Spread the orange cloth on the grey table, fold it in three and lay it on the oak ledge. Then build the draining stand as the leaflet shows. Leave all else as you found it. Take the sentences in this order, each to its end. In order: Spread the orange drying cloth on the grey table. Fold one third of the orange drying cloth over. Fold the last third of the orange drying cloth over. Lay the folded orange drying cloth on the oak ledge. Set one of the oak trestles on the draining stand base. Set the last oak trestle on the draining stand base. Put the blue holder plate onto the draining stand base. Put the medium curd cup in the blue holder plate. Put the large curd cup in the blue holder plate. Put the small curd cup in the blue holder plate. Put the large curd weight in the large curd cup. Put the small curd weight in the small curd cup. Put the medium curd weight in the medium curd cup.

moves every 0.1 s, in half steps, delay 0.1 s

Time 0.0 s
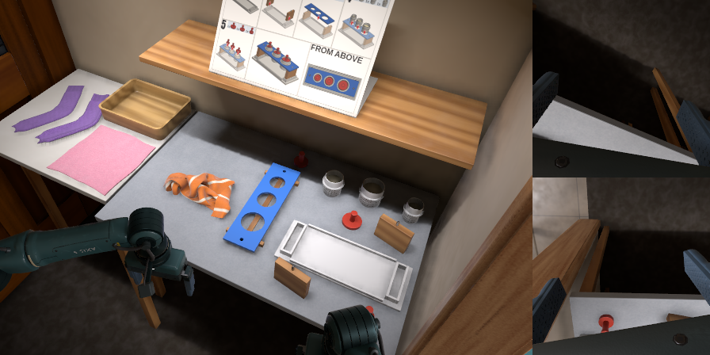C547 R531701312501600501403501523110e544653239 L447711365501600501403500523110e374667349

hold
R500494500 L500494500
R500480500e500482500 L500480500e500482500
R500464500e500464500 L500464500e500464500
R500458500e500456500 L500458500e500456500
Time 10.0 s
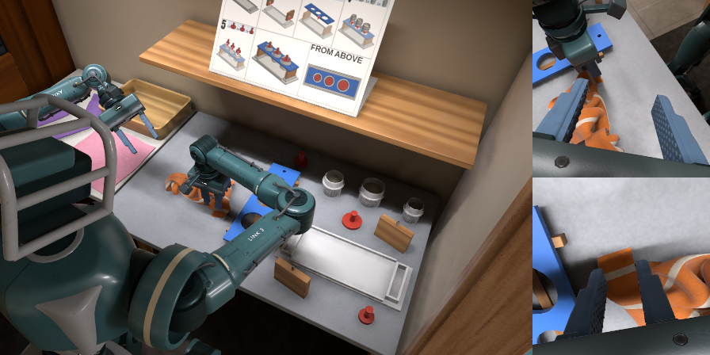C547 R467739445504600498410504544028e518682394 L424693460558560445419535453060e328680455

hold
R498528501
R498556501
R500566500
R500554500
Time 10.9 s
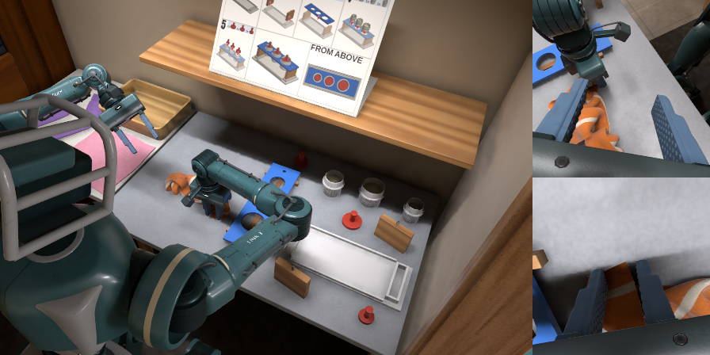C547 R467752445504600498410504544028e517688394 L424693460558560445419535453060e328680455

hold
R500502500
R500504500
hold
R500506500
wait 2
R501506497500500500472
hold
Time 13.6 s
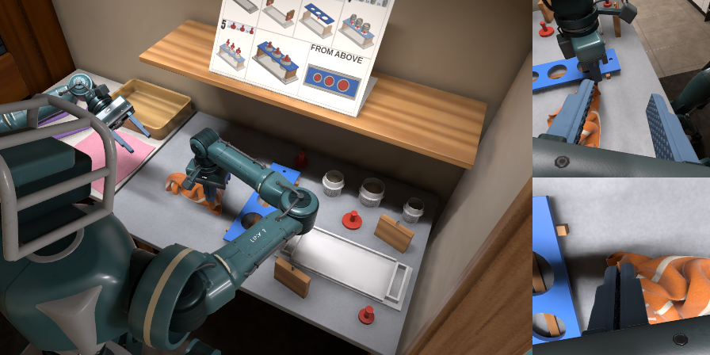C547 R466728445500600500403500525002e519676393 L420690458575538446435528429050e315685448

R496426497500464500500 L486486496473478487500
R495426498500464500500 L486486496473478487495
R495426498500464500500 L486488496473478487500
R495426498500462500500 L485488497473478487497
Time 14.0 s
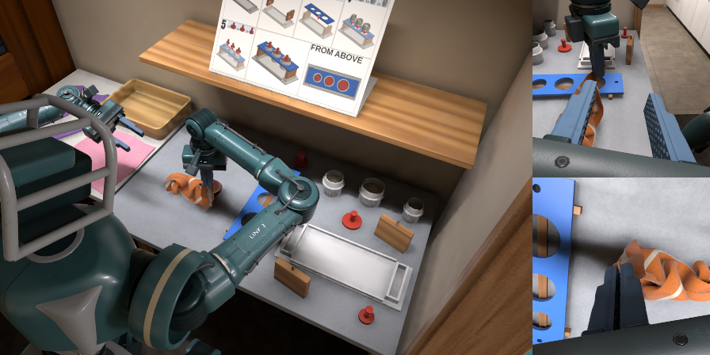C547 R465712444499600500400499498002e518670394 L417687457586520454450518415045e306686441

R496426497500462500500e488456504 L486488499473478487500
R496426497500464500500e489438497 L486488499473478487500
R495422496500464500500e488426491 L487490498478482489500
R495418496502464499500e486428487 L492492498485486492500
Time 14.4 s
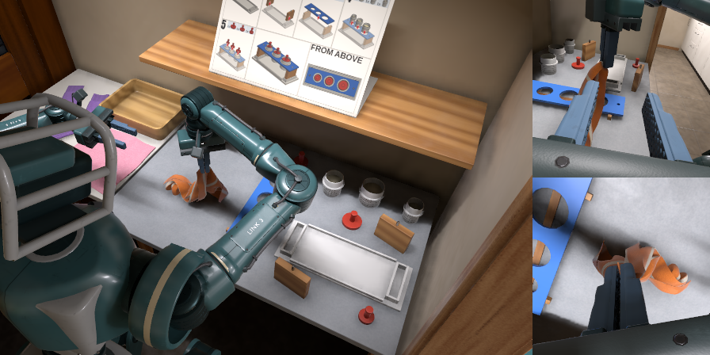C547 R464699444500600500403500475002e517662394 L415685457593506464464506407042e301686435

R496412493501464497500e481426485 L496496500491492496500
R496410493503466496500e478422480
R495406491503466496500e474416473 L500500500
R495404491503468496500e471420472
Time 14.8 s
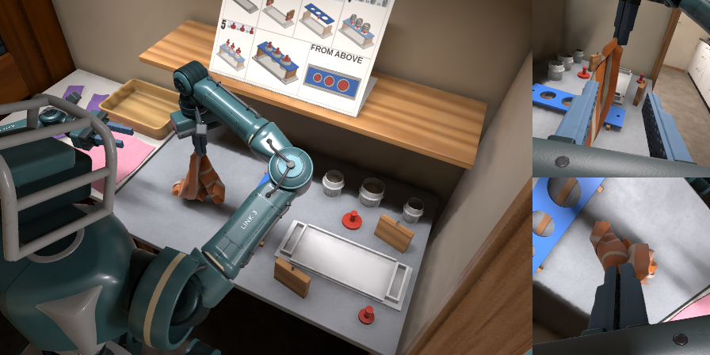C547 R463678442501600502414502449002e512642389 L413684457595500470470500405042e298685432

R495404491504468495500e469426471
R495402491504466495500e463432470
R494404489503466496500e459432465
R494402489503466496500e456440469
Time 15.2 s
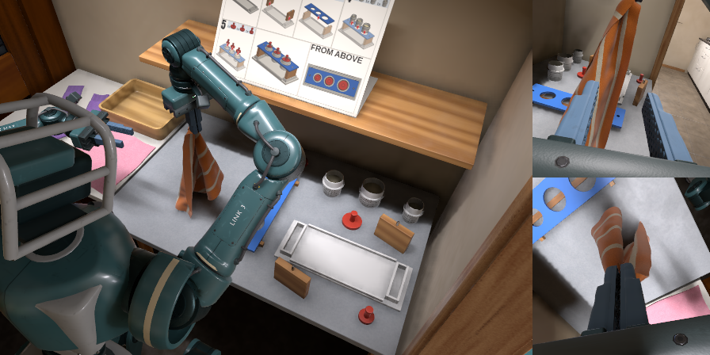C547 R462658440503600504429505430002e504627383 L414684457595500470470500405042e298686432

R495402491504468495500e454446475
R495406491504468495500e455456479
R495420491503472496500e457462483
R496440493501478497500e462472484
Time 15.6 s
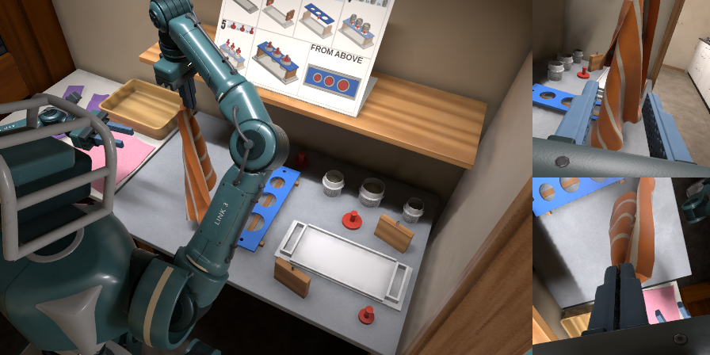C547 R461638437504600508447509416002e495617378 L414684457595500470470500405042e298685432

R499468498502488499500e478484489
R500488500
hold
hold
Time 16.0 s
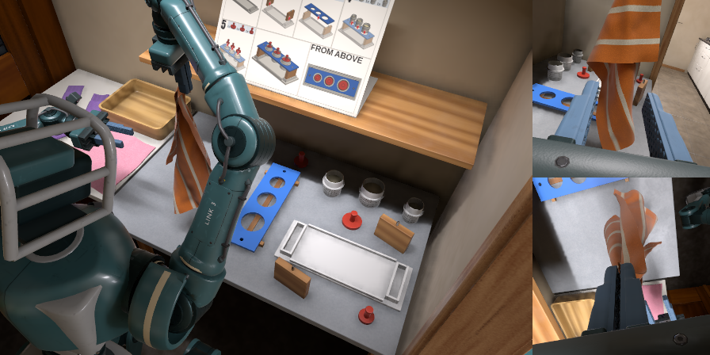C547 R460632437504599509454510412002e492615377 L414684457595500470470500405042e298685432

hold
hold
hold
hold
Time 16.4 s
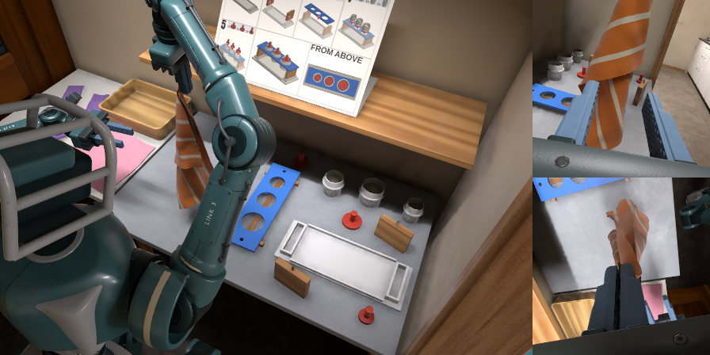C547 R460632437504599509454510412002e492615377 L414684457595500470470500405042e298685432

hold
hold
hold
hold
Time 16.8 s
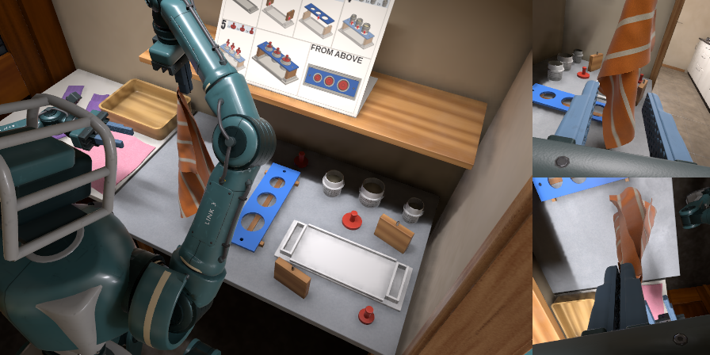C547 R460632437504599509454510412002e492615377 L414684457595500470470500405042e298685432

hold
hold
hold
hold
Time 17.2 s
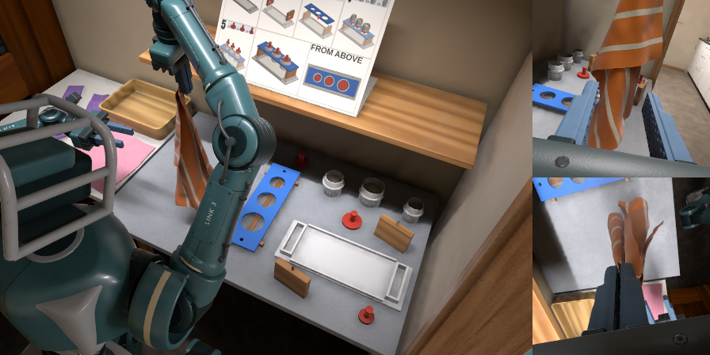C547 R460632437504599509454510412002e492615377 L414684457595500470470500405042e298685432

hold
hold
hold
hold
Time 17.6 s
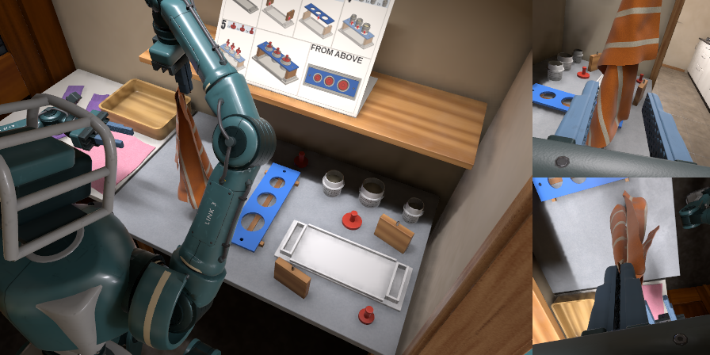C547 R460632437504599509454510412002e492615377 L414684457595500470470500405042e298685432

hold
hold
hold
hold
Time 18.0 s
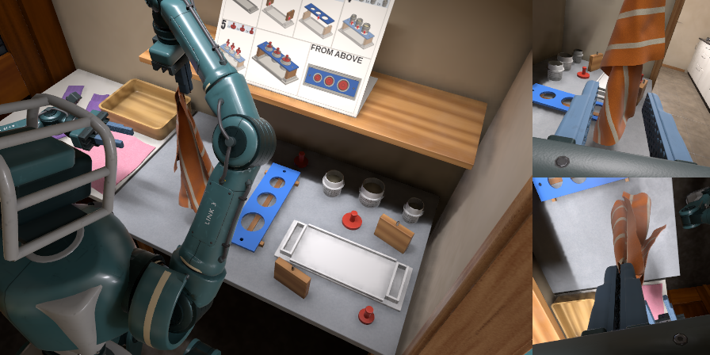C547 R460632437504599509454510412002e492615377 L414684457595500470470500405042e298685432

hold
hold
hold
hold
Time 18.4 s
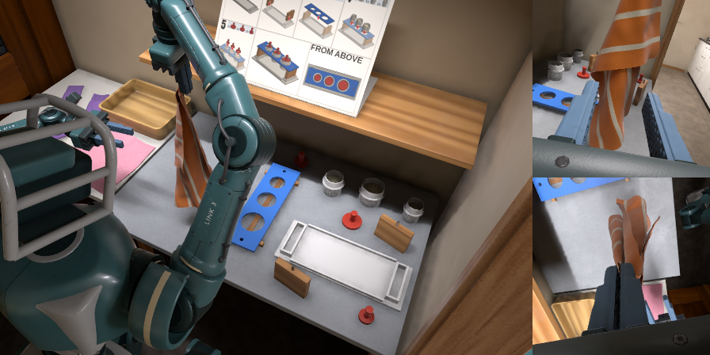C547 R460632437504599509454510412002e492615377 L414684457595500470470500405042e298685432

hold
hold
hold
hold
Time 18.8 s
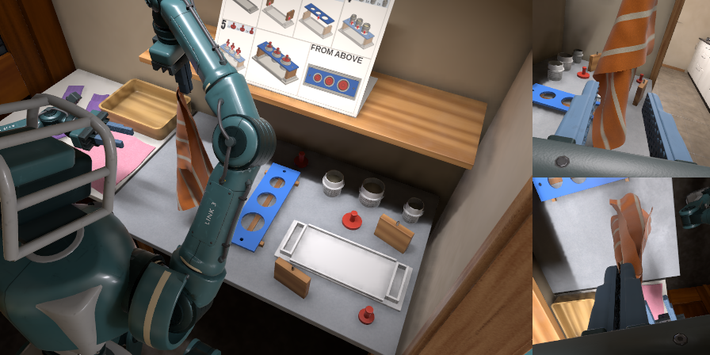C547 R460632437504599509454510412002e492615377 L414684457595500470470500405042e298685432

hold
hold
hold
hold
